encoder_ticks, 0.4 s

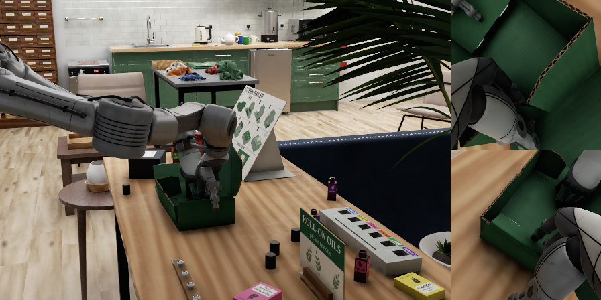R joints 64 46 -68 94 89 -68 -38, 642 -154 74, 2 -28 -96, -6 96 -28, 54, tips 12 12 134, 15 115 132, 7 47 75, -11 44 67. L joints 46 34 -53 92 61 -66 -37, 662 104 4, 21 22 -95, -5 98 21, 0, tips 18 -38 121, 21 -53 119, 7 -49 68, -11 -47 60. Torso joints 722. Base. Camera 330 -1430 571, 26 93 -26, 96 -27 -1
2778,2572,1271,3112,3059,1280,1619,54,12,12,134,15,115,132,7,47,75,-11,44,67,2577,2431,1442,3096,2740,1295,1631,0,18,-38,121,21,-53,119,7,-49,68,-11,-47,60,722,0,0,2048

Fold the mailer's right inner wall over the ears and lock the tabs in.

2783,2557,1246,3096,3031,1264,1630,38,11,12,134,17,96,137,7,47,76,-11,44,67,2569,2426,1436,3075,2741,1307,1617,0,21,-66,110,23,-38,111,7,-49,67,-11,-47,60,720,0,0,2048
